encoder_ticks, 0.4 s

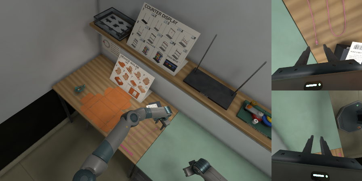R joints 117 37 -118 120 94 -67 18, 558 -169 1089, 16 2 -99, -86 50 -13, 30. L joints 87 13 -118 46 108 -67 14, 784 177 881, 0 1 -100, 29 96 0, 60. Torso joints 790. Base. Camera 68 47 2308, 49 30 -82, 64 -76 11
3379,2466,700,3410,3120,1287,2258,30,3033,2197,707,2574,3275,1282,2202,60,790,0,0,2048

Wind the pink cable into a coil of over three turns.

3379,2466,700,3410,3120,1287,2258,30,3029,2198,709,2573,3275,1286,2200,60,790,0,0,2048
